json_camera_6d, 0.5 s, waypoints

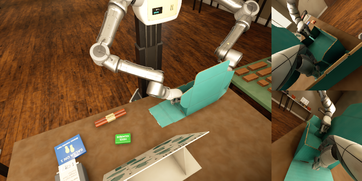R 262 71 987, 32 62 72, 93 -37 -9, 0, tips 18 41 121, 21 57 124, 7 48 68, -11 45 61. L 498 2 1015, 15 81 56, 90 -35 26, 0, tips 19 -43 121, 20 -57 122, 7 -48 68, -11 -47 60. Base. Camera 1595, -8 -71 -70
{"right": {"position": [0.262, 0.071, 0.987], "rotation": [-0.209, -0.690, 0.693, 0.926, -0.368, -0.087], "gripper": 0.000, "thumb": [0.018, 0.041, 0.121], "index": [0.021, 0.057, 0.124], "middle": [0.007, 0.048, 0.068], "ring": [-0.011, 0.045, 0.061]}, "left": {"position": [0.498, 0.002, 1.015], "rotation": [-0.408, -0.469, 0.783, 0.900, -0.349, 0.260], "gripper": 0.000, "thumb": [0.019, -0.043, 0.121], "index": [0.020, -0.057, 0.122], "middle": [0.007, -0.048, 0.068], "ring": [-0.011, -0.047, 0.060]}, "base": [0.000, 0.000, 0.000]}

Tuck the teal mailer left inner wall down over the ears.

{"right": {"position": [0.262, 0.079, 0.996], "rotation": [-0.210, -0.691, 0.692, 0.926, -0.368, -0.087], "gripper": 0.000, "thumb": [0.019, 0.048, 0.120], "index": [0.021, 0.049, 0.120], "middle": [0.007, 0.048, 0.068], "ring": [-0.011, 0.047, 0.060]}, "left": {"position": [0.499, 0.006, 1.021], "rotation": [-0.406, -0.474, 0.781, 0.901, -0.349, 0.257], "gripper": 0.000, "thumb": [0.021, -0.066, 0.111], "index": [0.024, -0.037, 0.110], "middle": [0.007, -0.048, 0.068], "ring": [-0.011, -0.047, 0.060]}, "base": [0.000, 0.000, 0.000]}
